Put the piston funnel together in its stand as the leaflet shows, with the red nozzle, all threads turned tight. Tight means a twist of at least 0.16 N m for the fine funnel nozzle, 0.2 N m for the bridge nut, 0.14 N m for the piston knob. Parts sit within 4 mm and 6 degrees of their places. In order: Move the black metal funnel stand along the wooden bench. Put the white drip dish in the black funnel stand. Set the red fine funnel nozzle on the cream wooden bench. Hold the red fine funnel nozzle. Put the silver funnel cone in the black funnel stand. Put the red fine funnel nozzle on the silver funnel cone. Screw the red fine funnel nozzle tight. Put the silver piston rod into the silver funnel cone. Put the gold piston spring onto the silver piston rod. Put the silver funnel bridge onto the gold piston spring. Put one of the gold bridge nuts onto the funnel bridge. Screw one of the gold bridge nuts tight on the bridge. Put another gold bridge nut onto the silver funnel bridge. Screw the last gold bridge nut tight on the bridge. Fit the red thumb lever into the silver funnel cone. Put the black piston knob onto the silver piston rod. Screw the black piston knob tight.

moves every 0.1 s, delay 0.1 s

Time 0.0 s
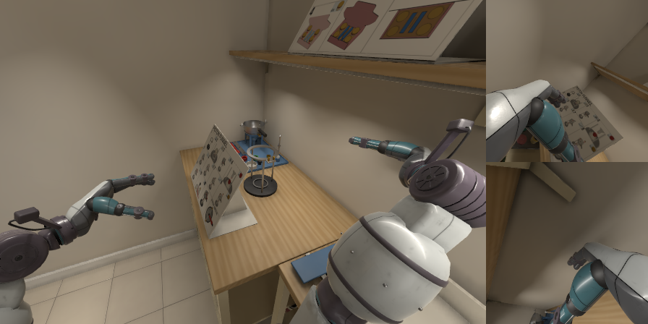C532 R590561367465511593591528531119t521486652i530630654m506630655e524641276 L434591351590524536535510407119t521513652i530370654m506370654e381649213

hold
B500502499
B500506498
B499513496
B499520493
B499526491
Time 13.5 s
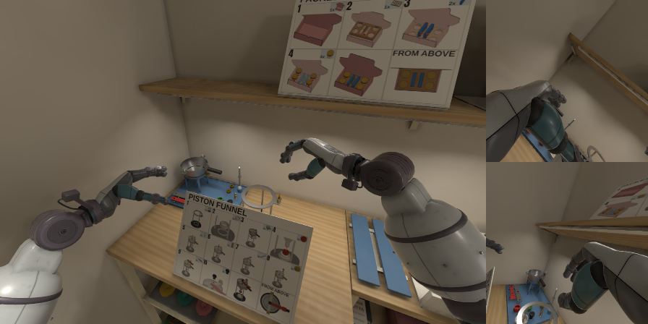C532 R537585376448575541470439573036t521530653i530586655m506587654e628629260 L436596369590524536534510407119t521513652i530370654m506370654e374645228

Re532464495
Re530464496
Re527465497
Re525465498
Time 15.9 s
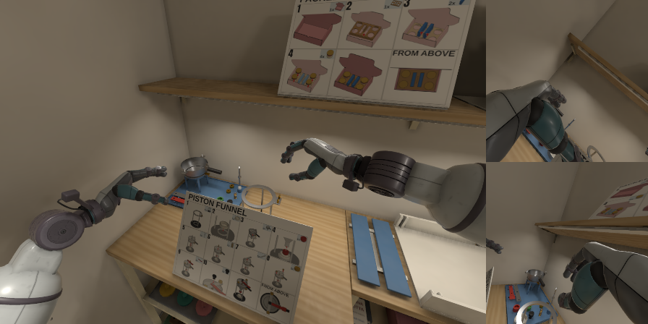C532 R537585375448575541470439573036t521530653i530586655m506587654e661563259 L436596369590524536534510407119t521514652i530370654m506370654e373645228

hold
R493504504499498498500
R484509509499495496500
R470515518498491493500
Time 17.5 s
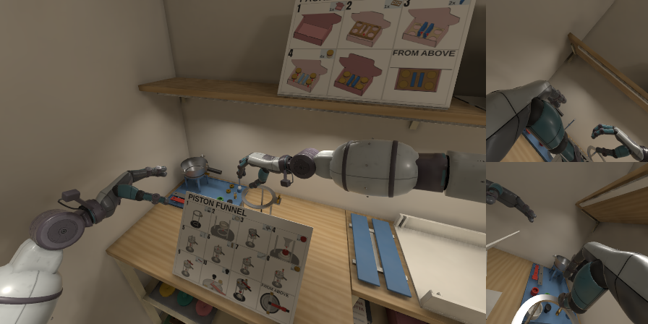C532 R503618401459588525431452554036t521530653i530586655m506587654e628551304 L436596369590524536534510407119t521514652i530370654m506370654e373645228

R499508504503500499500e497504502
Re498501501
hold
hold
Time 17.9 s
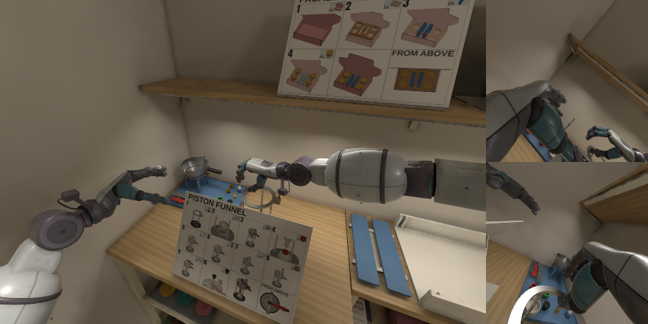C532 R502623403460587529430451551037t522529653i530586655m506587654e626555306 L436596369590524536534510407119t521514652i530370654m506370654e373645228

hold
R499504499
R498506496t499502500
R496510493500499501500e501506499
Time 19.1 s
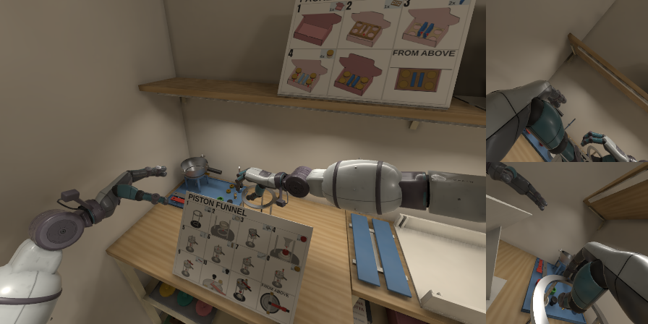C532 R501631400459587529430450551036t521530653i530586655m506587654e626561305 L436596369590524536534510407119t521514652i530370654m506370654e373645228

Rt500504500i500496500m500497501
Rt500506500i500495500m500496501
Ri500495500m500495500
Rt500505500i500495500m500494500
Rt500505500i500495500m500494500
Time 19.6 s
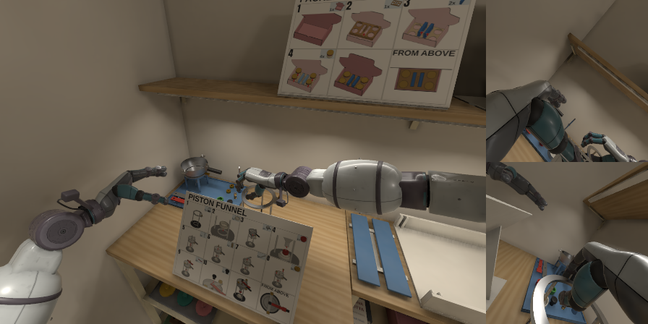C532 R501631400459587529430450551027t522535653i530582655m506583655e626561305 L436596369590524536534510407119t521514652i530370654m506370654e373645228

Ri500495500m500495500
Rt500505500i500494500m500494500
Rt500505500i500494500m500494500
Rt500505500i500494500m500494500
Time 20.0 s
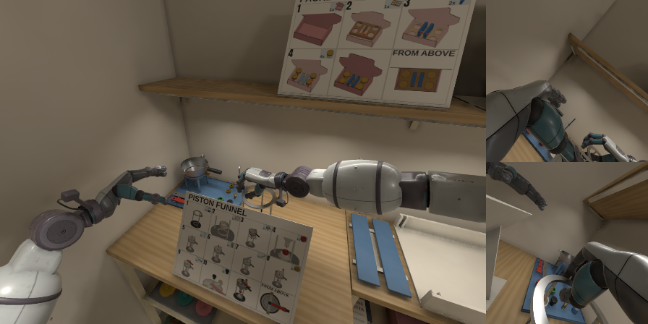C532 R501631400459587529430450551016t522540653i530576655m506576655e626561305 L436596369590524536534510407119t521514652i530370654m506370654e373645228

Rt500505500i500494500m500494500
Rt499505500i500494500m500494500
Rt499505500i500494500m500494500
Rt500505500
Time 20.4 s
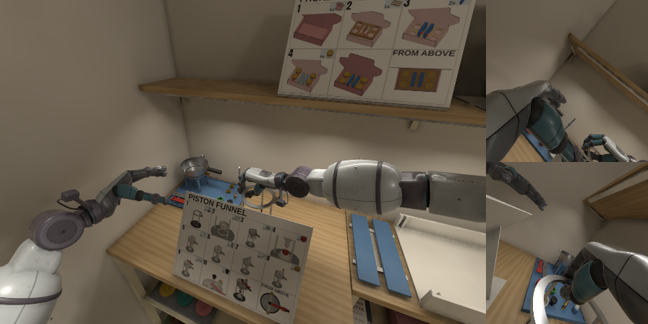C532 R501631400459587529430450551002t522546654i530568655m506568655e626561305 L436596369590524536534510407119t521514652i530370654m506370654e373645228

Rt501505499i500496499m500498499
Rt502518493i500487494m500494496
Rt504531486i499478490m501490495
Rt505536482i499475487m501489494
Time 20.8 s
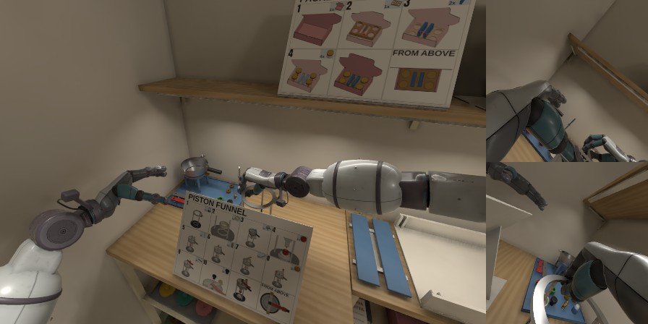C532 R501631400459587529430450551000t521550653i530565655m506563654e626561305 L436596369590524536534510407119t521514652i530370654m506370654e373645228

Ri498476488m501492496
R500497499
R501493499
R503489497
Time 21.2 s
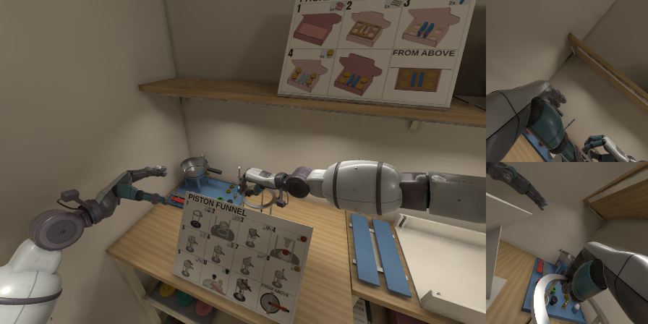C532 R501632400459587529430450551000t521552652i530564654m507559652e626561305 L436596369590524536534510407119t521514652i530370654m506370654e373645228

R504484496m500493496
R505481494e508494493
R504479493e509499492
R506475492e510500491
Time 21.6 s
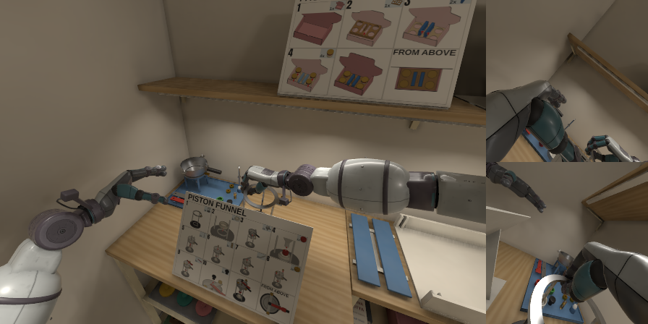C532 R503628398459586529430450551000t521551653i530563654m507559652e628560303 L436596369590524536534510407119t521514652i530370654m506370654e373645228

R506475493e509495492
R505475494e506490495
R506477494e506488496
R510478493500499499500e508490493
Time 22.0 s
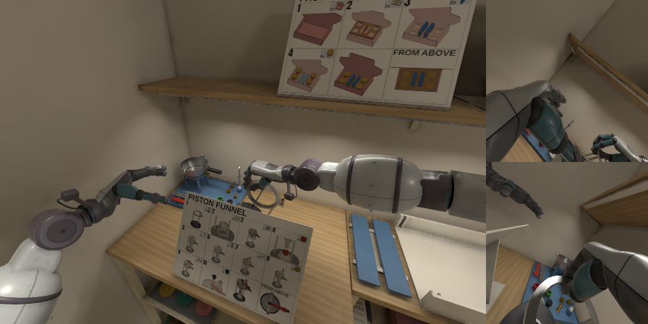C532 R505621397459586529430449551000t521551653i530563654m507559652e632560299 L436596369590524536534510407119t521514652i530370654m506370654e373645227

R518481490500498499500e514500486
R527484487500497500500e519513478
R534493484499497500500e522523473
R536496484500497500500e522524472
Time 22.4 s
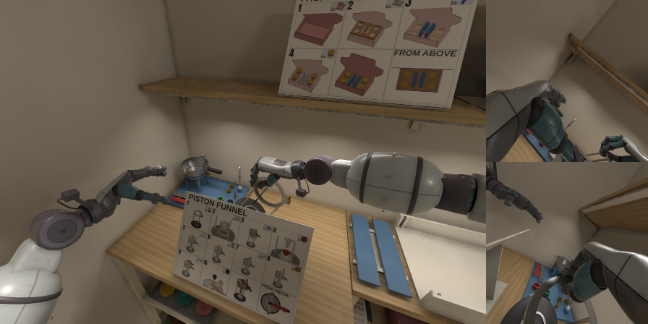C532 R513617393459587528428450549000t521551653i530563654m507559652e638561294 L436596369590524536534510407119t521514652i530370654m506370654e374645227

R535492485500497500500e520519472
R534493485500497500500e518516473
R533493485500496500500e516513474
R533495485500496499500e514510475
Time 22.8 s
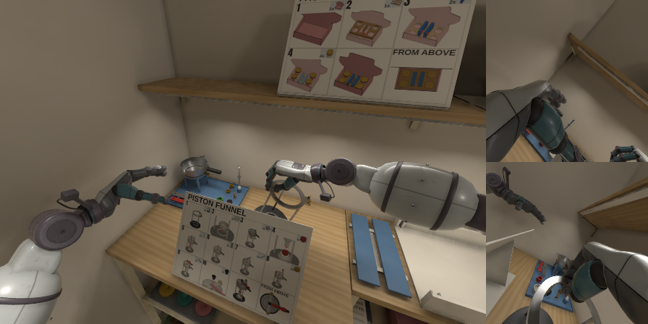C532 R527616388457586527427449546000t521551653i530563654m507559652e646570282 L436596369590524536534510407119t521514652i530370654m506370654e373645227

R533496485499497499500e513508476
R533494485499497500500e513505477
R534495484499497500500e513503477
R535494484500497500500e513501477
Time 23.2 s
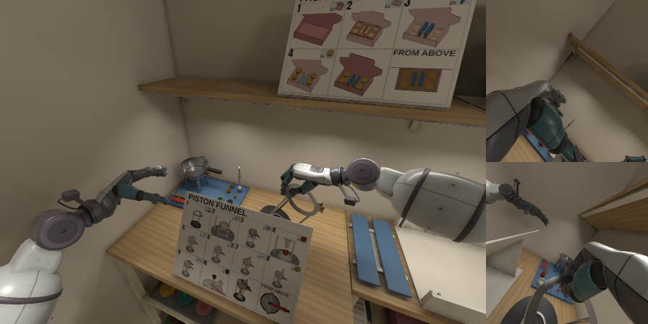C532 R540617382456586525425450542000t521551653i530563654m507559652e652574271 L436596369590524536534510407119t521514652i530370654m506370654e373645227

R535493485500496500500e512499478
R534494485499496500500e510498480
R533495485499497499500e510498480
R533494485500497499500e510496480
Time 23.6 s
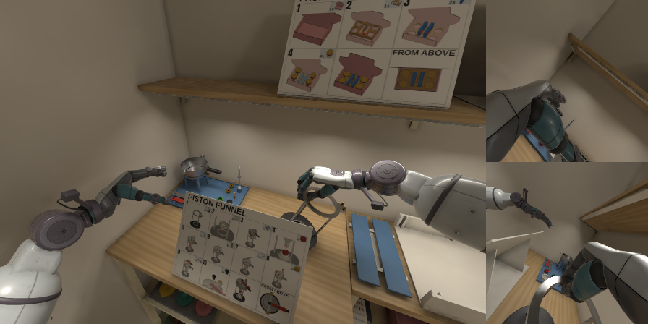C532 R554617377455586522423449539000t521551653i530563654m507559652e657576262 L436596369590524536534510407119t521514652i530370654m506370654e373645227

R533495485500496499500e509496482
R533494485e508494482
R534493485499497500500e507493483
R534494485499497500500e507494484
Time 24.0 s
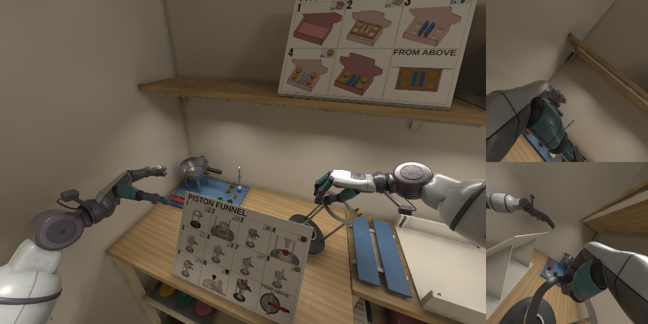C532 R567617371454586521421449535000t521551653i530563654m507559652e661575253 L436596369590524536534510407119t521513652i530370654m506370654e373645227

R533495486499497499500e507494484
R530498486499497499500e505495487
R523499489500497499500e503496491
R513504494e501499497
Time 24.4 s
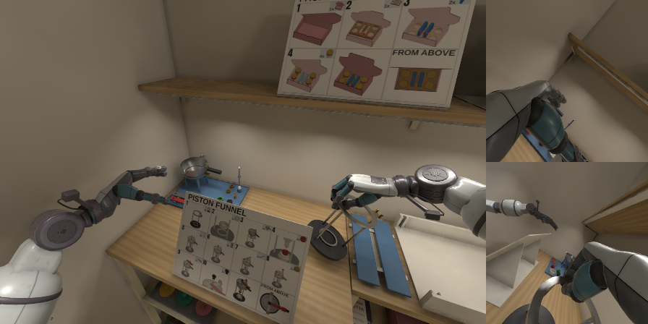C532 R580617366453586519420449532000t521551653i530563654m507559652e663574246 L436596369590524536534510407119t521514652i530370654m506370654e373646228

R501508498e499503503
R493507501e498503506
R488502503e497502508
R486501504e497502508
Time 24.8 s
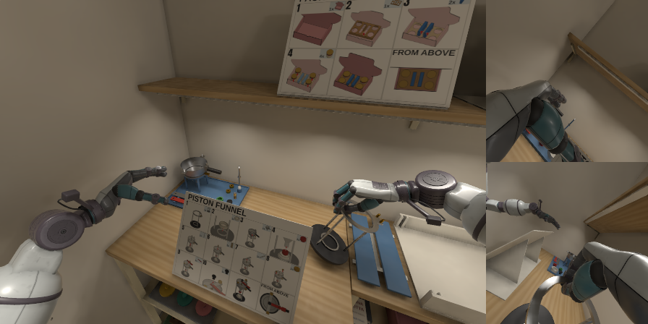C532 R580622366453586518419450531000t521551653i530563654m507559652e663575245 L436596369590524536534510407119t521514652i530370654m506370654e373645227

R485502503e496503510
R486502503e496504510
R487502504e496504509
R487504504e496503509
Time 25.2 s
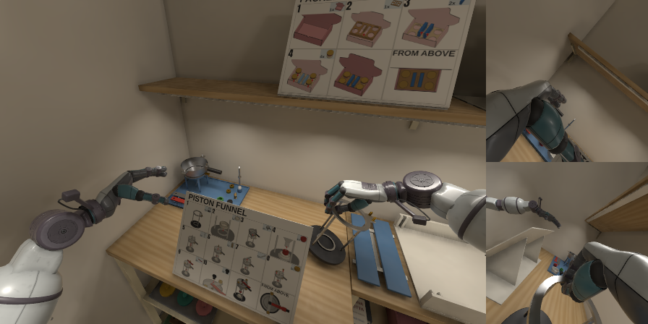C532 R575625369453587518419450531000t521552652i530563654m507559652e662577250 L436596369590524536534510407119t521514652i530370654m506370654e373645228

R488504504i498476488e496503508
R489504503e496503508
R490504503e497504508
R491504503e497503507
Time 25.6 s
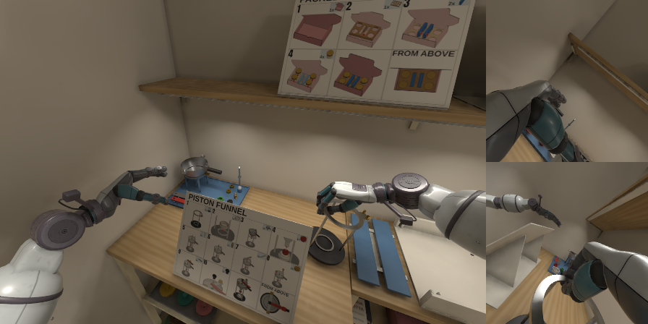C532 R569628371453587518419450531000t521552652i531563654m507559652e660579253 L436596369590524536534510407119t521514652i530370654m506370654e374646228

R491504503e496504507
R492503503e496503506
R493504502e497503506
R495503501e498503504
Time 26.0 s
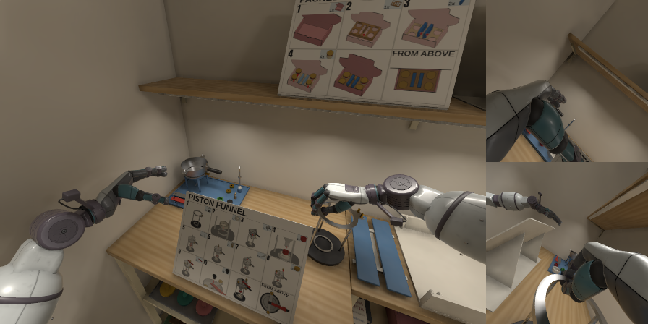C532 R565630372453587518419450531000t521553652i531564654m507559652e658581256 L436596369590524536534510407119t521514652i530370654m506370654e373645228

R498502501e499502503
R500500500e499501502
R501500500e499500501
Re500499500
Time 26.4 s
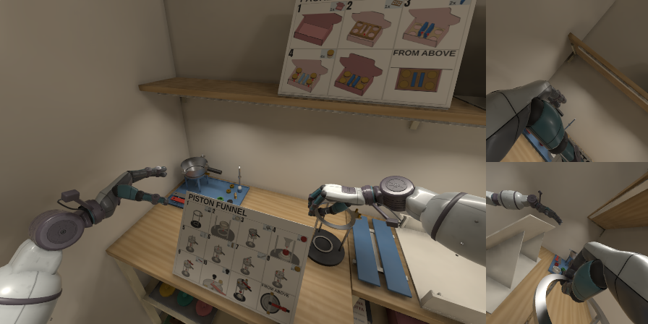C532 R564631373454587518419450531000t521553652i531564654m507559652e658582257 L436596369590524536534510407119t521514652i530370654m506370654e373645228

hold
hold
hold
R502501500t502518493i498487495m500497498
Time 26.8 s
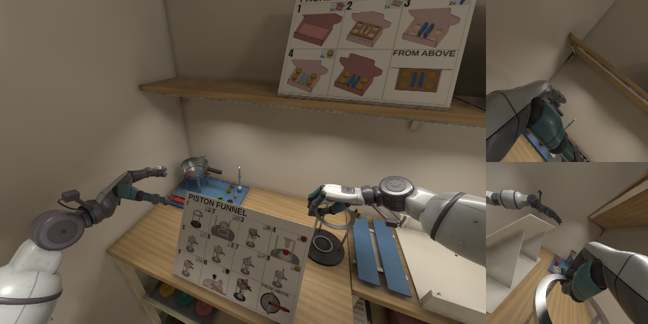C532 R563632373454587518419450531000t521553652i531564654m507559652e658582257 L436596369590524536534510407119t521514652i530370654m506370654e374645228

Rt500501500i500499500m500499500
Rt500499500i501500500m500501500
R503500499i501500499
Rt500500499m500501500
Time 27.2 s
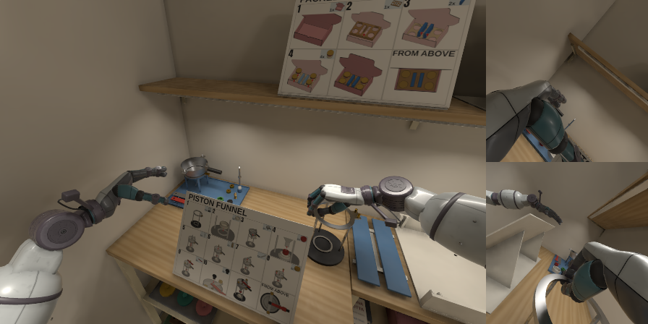C532 R563632373454587518419450531000t522551653i531567655m507560652e658582258 L436596369590524536534510407119t521514652i530370654m506370654e374645228

Rt500499500i499500499m500501500
Rt499495500i499504500m500505500
Rt499490501i499509500m500511501
Rt500487501i499514499m500512501
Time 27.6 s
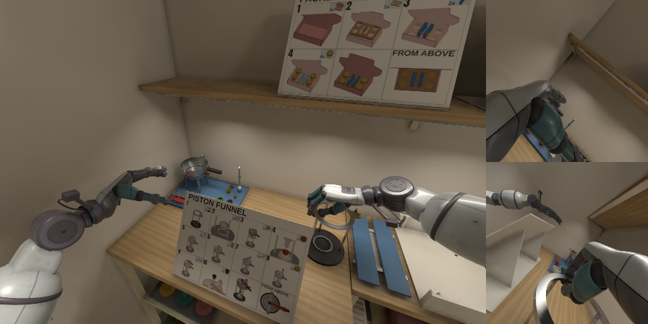C532 R564632373454587518419450531000t522548652i530569655m507564652e658582257 L436596369590524536534510407119t521514652i530370654m506370654e373645228

Rt500486501i500513500m499517502
Rt500487500i500511500m499515501
Rm499511501
Rt500496500m500506500
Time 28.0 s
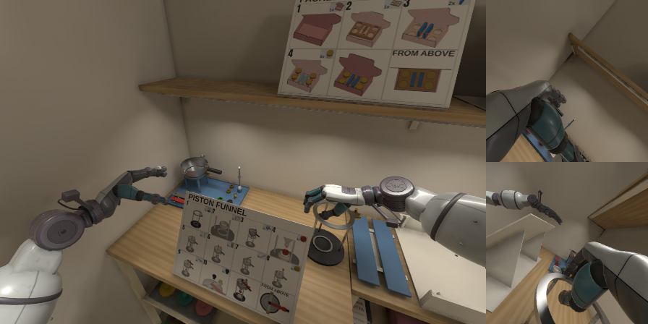C532 R564632373453587518419450531031t521532653i530584654m506583654e658582257 L436596369590524536534510407119t521514652i530370654m506370654e373645228

hold
hold
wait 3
R501497499
R503494499
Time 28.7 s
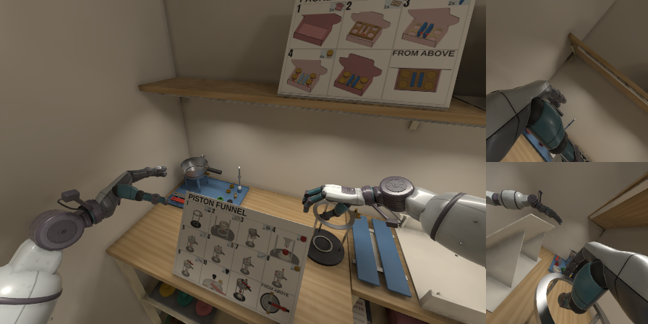C532 R564632373454587518419450531036t521530653i530586654m506587654e658582257 L436596369590524536534510407119t521514652i530370654m506370654e373645228

R506489498
R509485497
R510482496
R509482497
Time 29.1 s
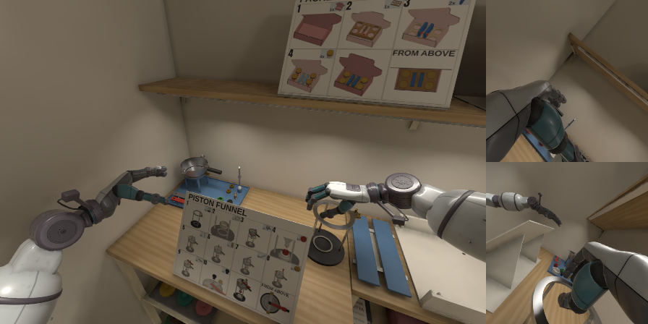C532 R567627372454587518419450531036t521530653i530586654m506587654e659580256 L436596369590524536534510407119t521514652i530370654m506370654e373645228

R506486498
R504491498
R502496499
hold
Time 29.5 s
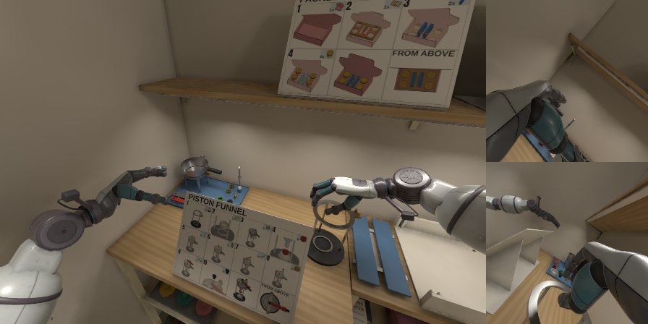C532 R569622371454587518419450531036t521530653i530586654m506587654e660578254 L436596369590524536534510407119t521513652i530370654m506370654e373645228

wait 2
Rt500499500i499503501m500499500
Rt500490502i498513503m500490495
Rt500474502i495528502m501477475
Rt500463499i493532499m502470452
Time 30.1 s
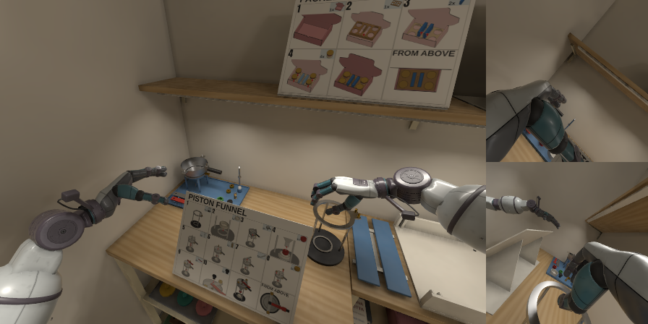C532 R569622371454587518419450531042t521524654i529595657m506580651e660578253 L436596369590524536534510407119t521513652i530370654m506370654e373645228

Rt501469498i494529496m502480450
Rt500480497i496517496m501494470
Rt500491498m501498489
Rm501499494
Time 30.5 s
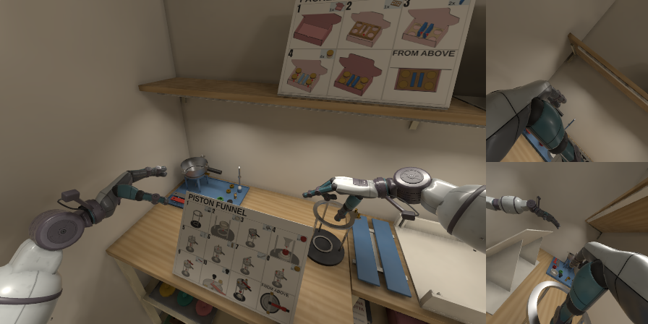C532 R569622371454587518419450531083t521488652i522629653m508555598e660578253 L436596369590524536534510407119t521514652i530370654m506370654e373645228

hold
R499499500t500504501i500497501
R497496501t500508501i500494502e500495503
R493492502500501499500t500510501i500491502
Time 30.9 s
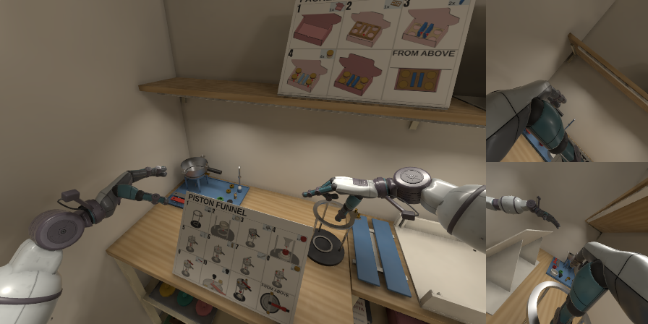C532 R569622371454587518419450531082t521489653i521628653m509554593e660578253 L436596369590524536534510407119t521514652i530370654m506370654e373645228

R488487504499501497500t500510500i500489501
R482485506499501497500t500510500i500489500
R476485510500501497500t500511500i500490499
R472489512500501497500t500511500i500491500
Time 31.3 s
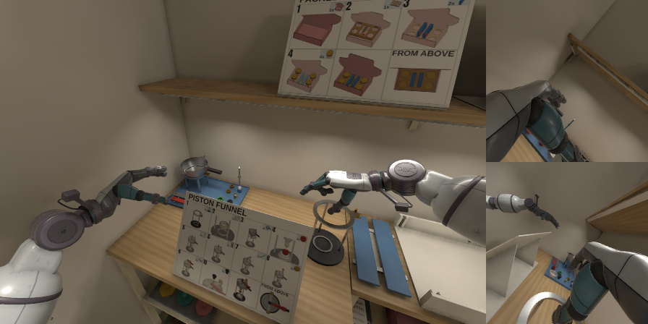C532 R563617373457588518418453533061t521502653i522614655m509554593e660574257 L436596369590524536534510407119t521514652i530370654m506370654e373645228

R469493514499500496500t500512500i500490500e489493526
R469498515499500496500t500511500i500490500e487493528
R469499516500500496500t500511500i500489500e486495528
R469502516500500497500t500510500i500489500e485498528
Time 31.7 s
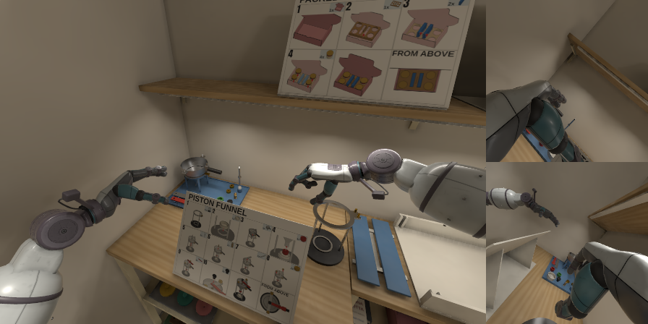C532 R551615379461591517416458533041t521516653i522601655m509554593e655572267 L436596369590524536534510407119t521513652i530370654m506370654e373646228

R469501516500500497500t500509500i501489500
R470501515500500497500t500509500i501489500
R470502515500500497500t500509500i501489500
R470505515499500497500t500509500i501489500
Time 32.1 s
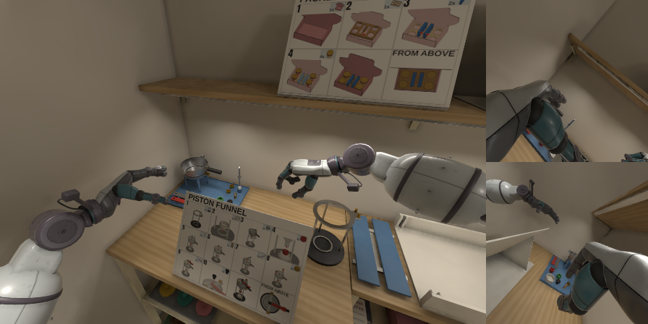C532 R539616385465592516414462533023t521527653i522588655m509554593e649571278 L436596369590524536534510407119t521514652i530370654m506370654e373645228

R470506515499500497500t500510500i500495500e480495527
R470508515500500497500t500509500i500495500e480494525
R471511514500501497500t500503500i500496500
R472514513499502497500i500499500
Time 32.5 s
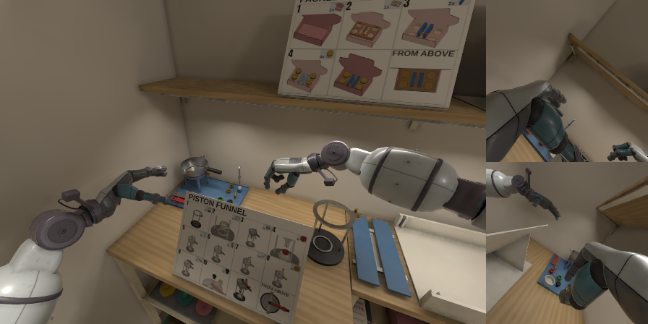C532 R527619391469594515412466534008t521538653i523579655m509554593e641570289 L436596369590524536534510407119t521513652i530370654m506370654e373646228

R473517512498504496500t500506498i501493498m500500499
R474518511498504496500t500501500i500499500m499500500
R476520511498504496500t500503499i500497499e480495520
R477523510498504497500t501508498i501492498m500500497e480496519
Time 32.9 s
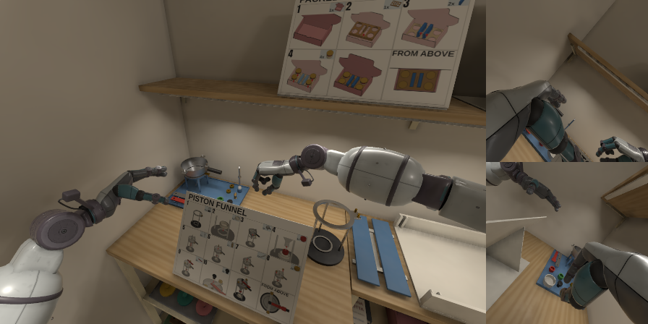C532 R516626396475596513412472539003t521540653i524575654m508554593e632570299 L436596369590524536534510407119t521514652i530370654m506370654e373646228

R478524509498505497500t502517495i503484495m500499496
R478523508498505497500t501513496i502487496
R478524508498504496500t499492503i498510503m500501503
R478525509498504496500t499490503i498511503m500500503
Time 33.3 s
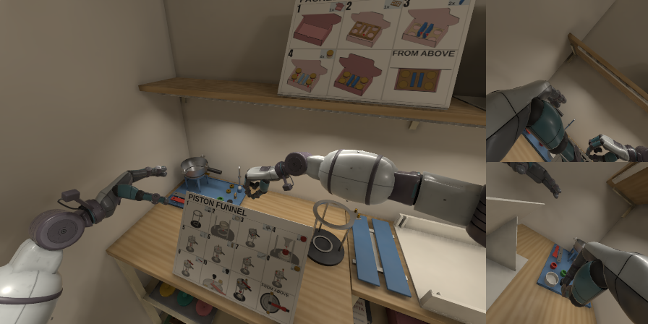C532 R507636400480597510414477545000t522550650i525566652m508553589e623569306 L436596369590524536534510407119t521514652i530370654m506370654e373645228

R478525509498504496500m500501503
R478524509498504497500e475500516
R479525508498504497500
R479524508498504496500
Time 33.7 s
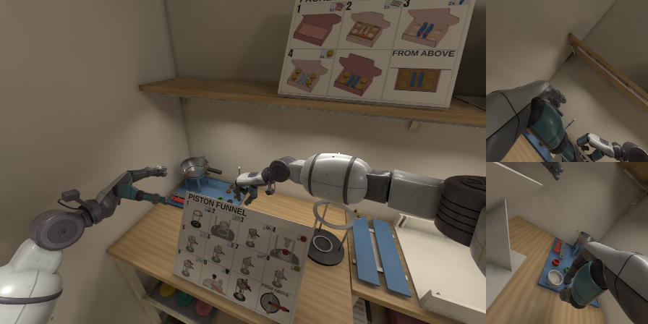C532 R498646403485599508415483550004t521540653i524576655m508554593e613570313 L436596369590524536534510407119t521514652i530370654m506370654e373645228

R478524509498504496500
R479522509498504497500
R482521507499504497500
R487516505499503498500
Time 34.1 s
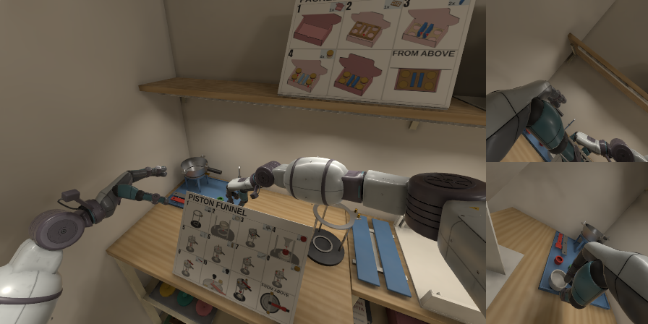C532 R490656407490599504418489556005t521540653i524576655m508554593e602572319 L436596369590524536534510407119t521514652i530370654m506370654e373645228

R491510503e487499506
R496505502500501499500e492498504
hold
hold
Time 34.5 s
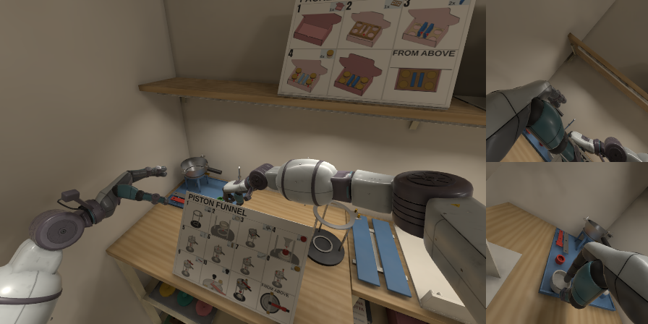C532 R487659408492600504419491558005t521540653i524576655m508554593e596572322 L436596369590524536534510407119t521514652i530370654m506370654e373645228

hold
R500501500
hold
hold
R499502500
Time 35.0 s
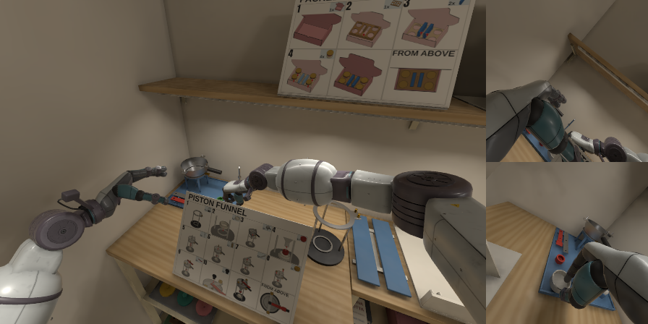C532 R487660408492600504419491558005t521540653i524576655m508554593e596573322 L436596369590524536534510407119t521514652i530370654m506370654e373645228

R499505500
R499509499
R500512500
R500512500
